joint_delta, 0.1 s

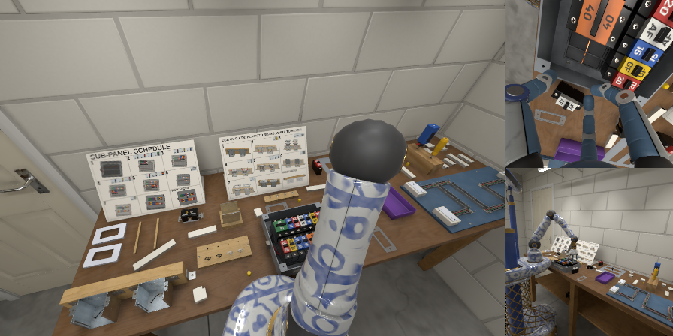R joints 27 23 -22 118 12 42 -48, 333 -275 979, -1 2 -100, 99 -14 -2, 40, tips 0 -60 146, 10 6 146, -10 6 147. Torso joints 593. Base. Camera 21 131 1624, 72 -18 -67, -25 -97 0

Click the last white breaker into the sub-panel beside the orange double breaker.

R551544496434523516479499t500500500i500500500m500501500
